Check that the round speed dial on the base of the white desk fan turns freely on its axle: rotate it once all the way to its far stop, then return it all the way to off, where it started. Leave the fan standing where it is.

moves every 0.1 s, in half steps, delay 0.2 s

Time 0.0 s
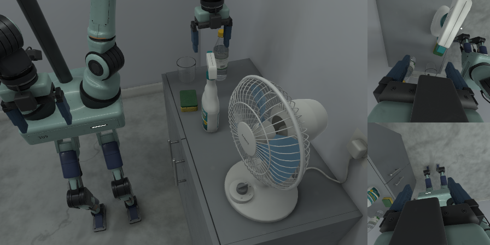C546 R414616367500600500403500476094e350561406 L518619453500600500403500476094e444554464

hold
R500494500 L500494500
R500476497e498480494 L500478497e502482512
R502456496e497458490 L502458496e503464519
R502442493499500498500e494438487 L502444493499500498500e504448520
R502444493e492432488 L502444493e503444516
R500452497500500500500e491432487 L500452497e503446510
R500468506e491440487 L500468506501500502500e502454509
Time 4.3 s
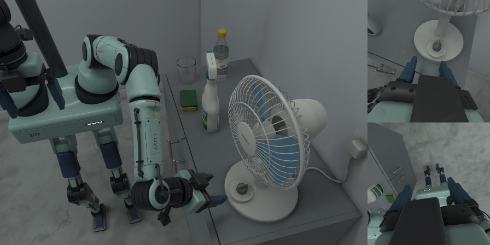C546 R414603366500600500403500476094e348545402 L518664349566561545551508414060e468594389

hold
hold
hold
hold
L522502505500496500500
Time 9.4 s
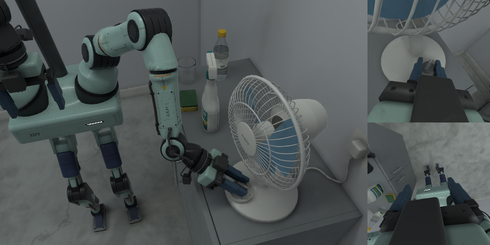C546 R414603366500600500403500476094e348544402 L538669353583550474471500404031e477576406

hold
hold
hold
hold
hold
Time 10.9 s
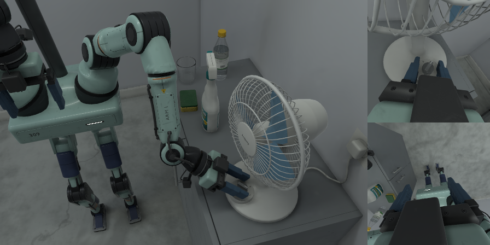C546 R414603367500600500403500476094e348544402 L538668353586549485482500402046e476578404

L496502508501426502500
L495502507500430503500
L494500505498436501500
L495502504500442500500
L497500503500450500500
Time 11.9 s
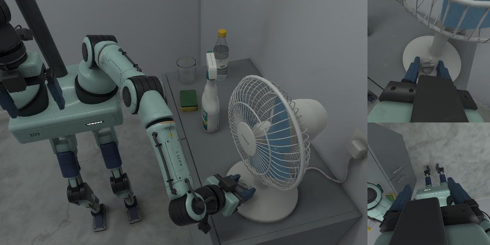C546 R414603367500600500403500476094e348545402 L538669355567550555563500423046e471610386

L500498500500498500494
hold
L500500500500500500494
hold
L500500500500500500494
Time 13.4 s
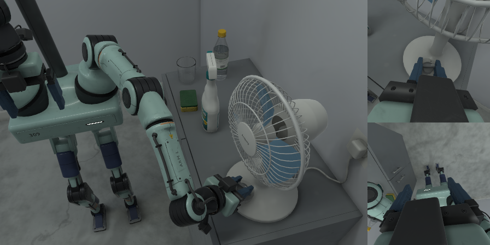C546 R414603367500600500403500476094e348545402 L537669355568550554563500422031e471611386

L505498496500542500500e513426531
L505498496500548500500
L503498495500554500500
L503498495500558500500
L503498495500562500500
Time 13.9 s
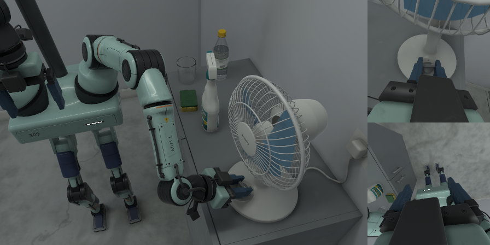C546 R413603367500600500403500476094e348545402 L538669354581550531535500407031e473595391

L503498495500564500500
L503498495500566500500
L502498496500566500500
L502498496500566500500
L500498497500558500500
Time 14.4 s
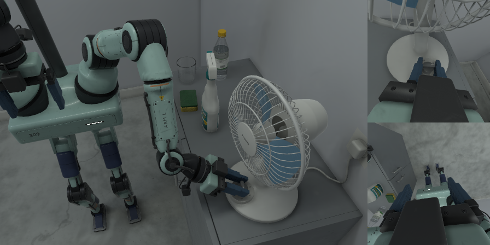C546 R413603367500600500403500476094e348545402 L538669353586550490488500401031e474580401

L500498500502546499500
L500498500500532500500
hold
hold
hold
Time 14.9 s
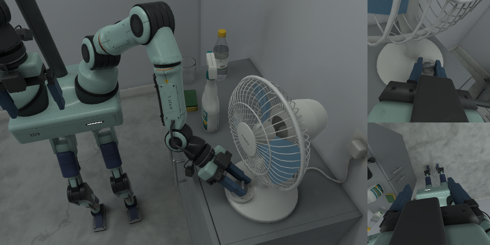C546 R414603366500600500403500476094e348545402 L538669352577550460454500411032e479574410

hold
hold
hold
hold
L503498503502492499500
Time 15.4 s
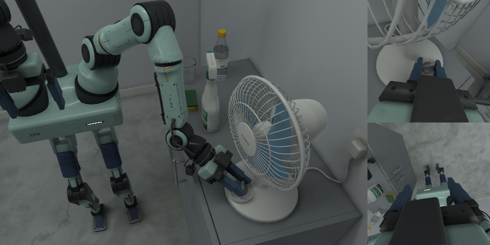C546 R414603366500600500403500476094e348545402 L538669352576550459453500412032e479574411

L503498503500482497500
L504498505500464497500
L504498505499448498500
L505498506500438500500
L505498506499436498500
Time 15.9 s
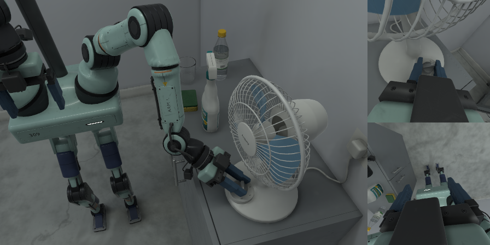C546 R414603366500600500403500476094e348545402 L538669352581550469465500407032e478575408

L502498506499436498500
L502498506499436498500
L502498506499438498500
L502498506499440498500
L501498504500444497500
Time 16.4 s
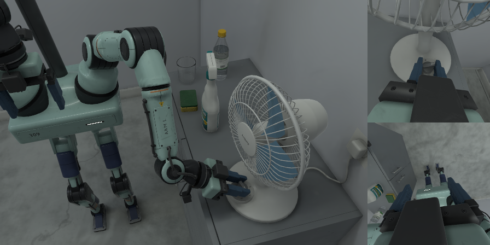C546 R414603366500600500403500476094e348545402 L538669354586550511512500401032e473583397

L501498504500450497500
L503498503500460497500
L503498503499472498500
hold
hold
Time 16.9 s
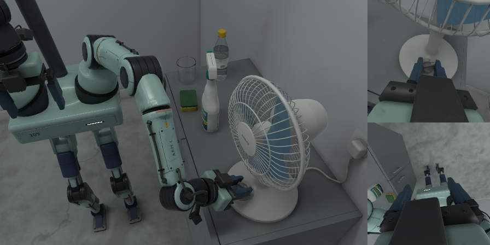C546 R414603366500600500403500476094e348545402 L537669354576550542548500413032e471598389

hold
L503498500
hold
hold
hold
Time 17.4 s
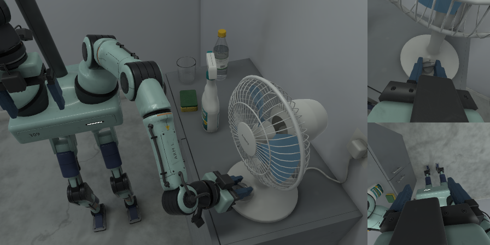C546 R414603366500600500403500476094e348545402 L537669354574550545552500414032e471601388

hold
L503498500499500498515
hold
hold
L500500500500500500500
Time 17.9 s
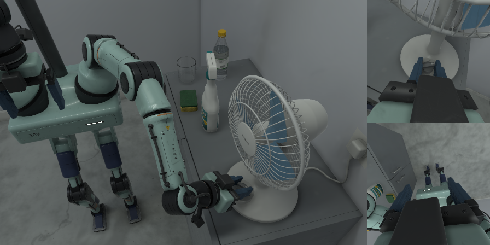C546 R414603366500600500403500476094e348545402 L537669354574550545552500415032e471601388

hold
L500500500500504500500
L502502499500510500500
L503500497500524500500
L502500496500542500500e509440529
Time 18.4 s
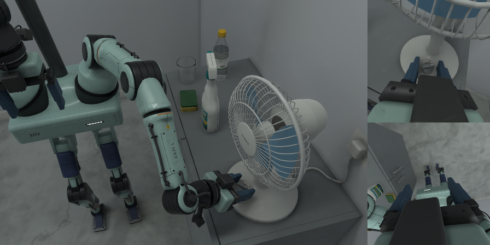C546 R414603366500600500403500476094e348545402 L538668355575550544551500414047e471600388

L502498496500556500500
L499500496500566500500
L500500494500572500500
L498502494500576500500
L498502494501578502500
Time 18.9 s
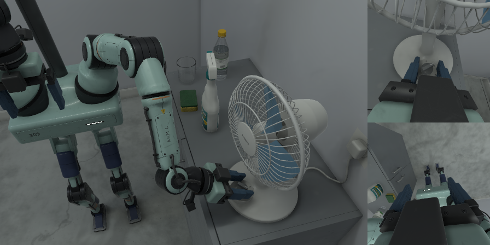C546 R414603367500600500403500476094e348545402 L539668354586549515517500402047e472588394

L496502495501578502500
L496502495501568502500
L496502498501554502500
L497502497500536500500
L497500497500520500494
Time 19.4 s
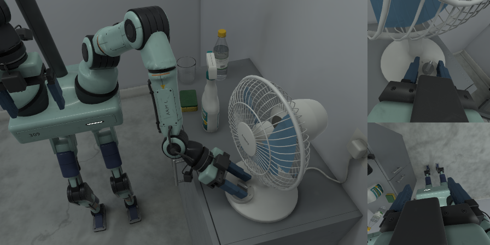C546 R414603367500600500403500476094e348545402 L538668353581550468463500407047e476576406

hold
L499500498500502500494
L500500500
L500500500500500500494
hold
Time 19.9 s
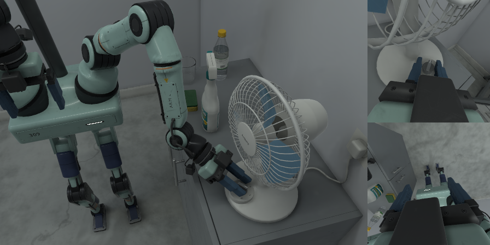C546 R414603367500600500403500476094e348545402 L538669352576550459452500412035e478574410

L501500502500500500494
hold
hold
L501500502500494500500
L501500502500486500500
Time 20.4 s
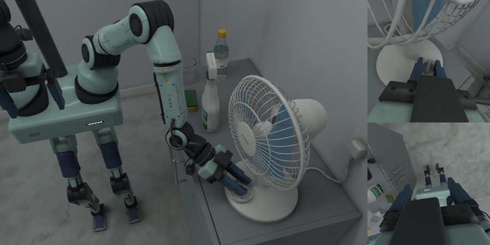C546 R414603366500600500403500476094e348545402 L538669352576550458452500412031e478574410

L503500503500470500500
L504498505500452500500
L504498505499440498500
L504498505499436498500
L504498505499434498500
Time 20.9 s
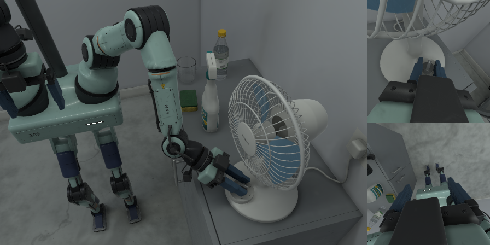C546 R414603366500600500403500476094e348545402 L538669353583550475471500404031e476575406

L504498505499434498500
L504498505500436497500
L504498505500438497500
L503498503500442497500
L503498503499448498500
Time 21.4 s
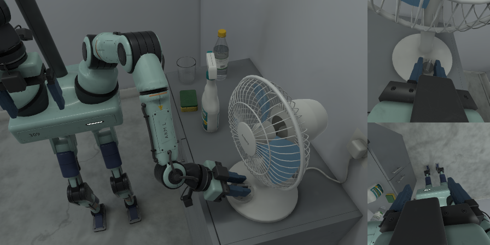C546 R414603366500600500403500476094e348545402 L538669354585550517520500402031e471585395

L503498503499452498500
L503498503499458498500
L501498502500462497500
L501498502500468497500
L501498502500472497500
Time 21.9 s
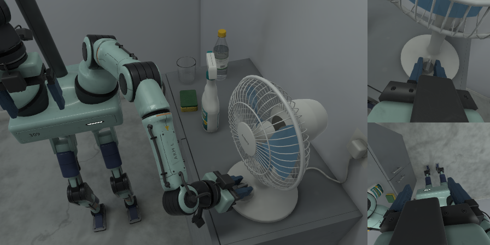C546 R414603366500600500403500476094e348545402 L537669355572550548555500416031e470601388

L501500502499480498500
L500500500499488498500
hold
hold
hold
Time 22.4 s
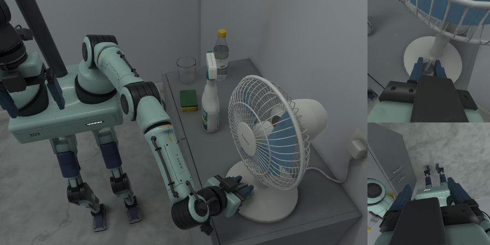C546 R414603367500600500403500476094e348545402 L537669355564550558567500426031e469614385

hold
hold
hold
hold
L500500497500498500515
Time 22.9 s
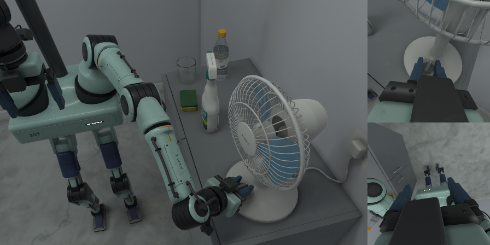C546 R414603367500600500403500476094e348545402 L537669355564550558567500426031e469615384

hold
hold
hold
L500498500499500498506
L488490489500502500500
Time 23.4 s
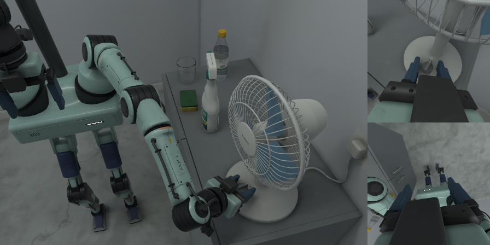C546 R414603366500600500403500476094e348545402 L537669355564550559568500427046e469616384

L474478475500504500510
L450462456500508500500
L432448445500512500511
L418440438500514500500
L413438440500514500507
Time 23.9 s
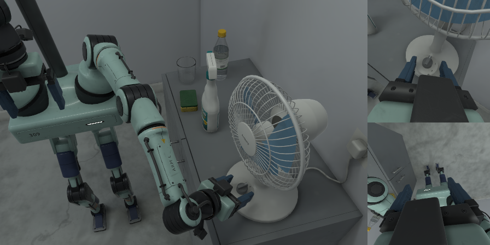C546 R414603366500600500403500476094e348545402 L532664350565550557566500425072e466615383

L416444448500512500500
L427452457500510500500
L451468473500506500500
L476484487500504500500
hold
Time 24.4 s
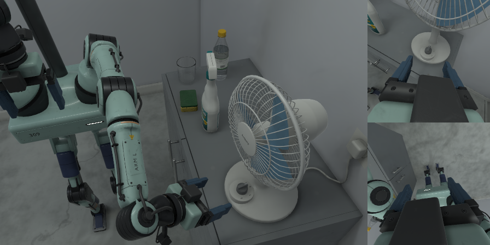C546 R414603367500600500403500476094e348545402 L515652338571550550558500419080e456605379

hold
hold
hold
hold
L500502500
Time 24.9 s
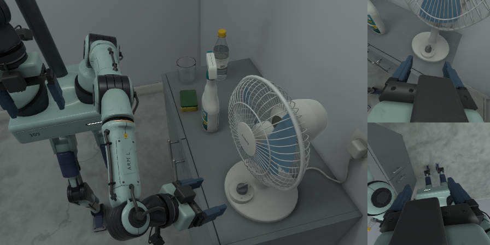C546 R414603367500600500403500476094e348545402 L513651337571550550557500418080e454604379

hold
hold
hold
hold
hold
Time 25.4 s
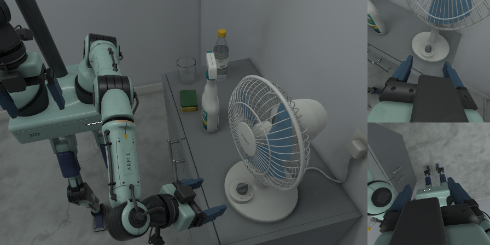C546 R414603367500600500403500476094e348545402 L513651337571550550557500418080e454604379

hold
hold
hold
hold
hold
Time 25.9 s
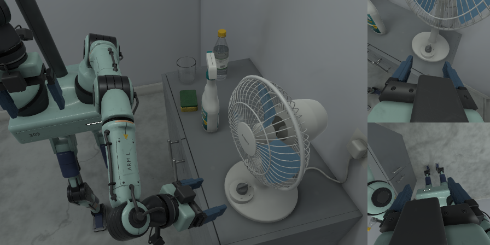C546 R414603367500600500403500476094e348545402 L513651337571550550557500418080e454604379

hold
hold
hold
hold
hold
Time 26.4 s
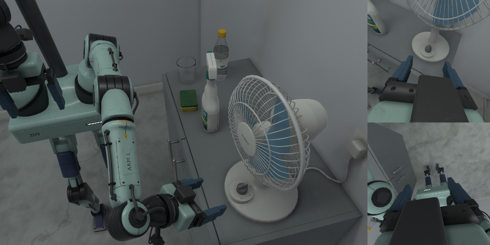C546 R414603367500600500403500476094e348545402 L513651337571550550557500418080e454604379

hold
hold
hold
hold
hold
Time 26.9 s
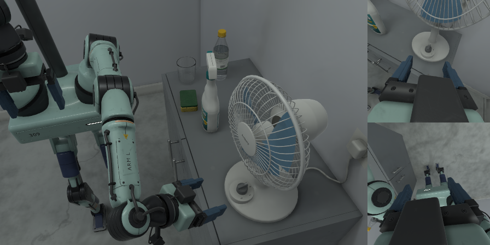C546 R414603367500600500403500476094e348545402 L513651337571550550557500418080e454604379

hold
hold
hold
hold
hold
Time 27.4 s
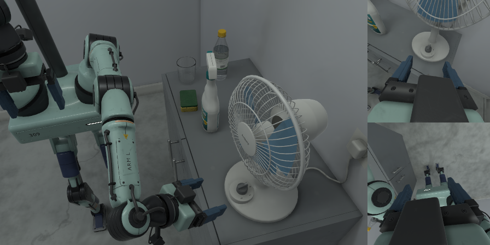C546 R414603367500600500403500476094e348545402 L513651337571550550557500418080e454604379

hold
hold
hold
hold
hold
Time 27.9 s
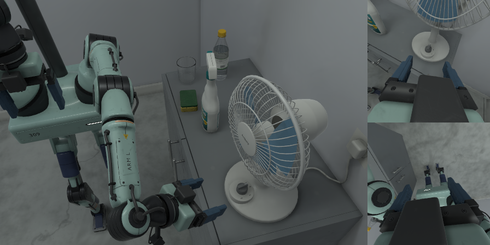C546 R414603367500600500403500476094e348545402 L513651337571550550557500418080e454604379

hold
hold
hold
hold
hold
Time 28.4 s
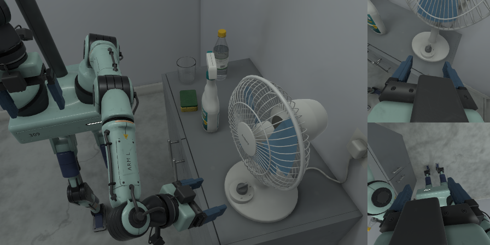C546 R414603367500600500403500476094e348545402 L513651337571550550557500418080e454604379

done
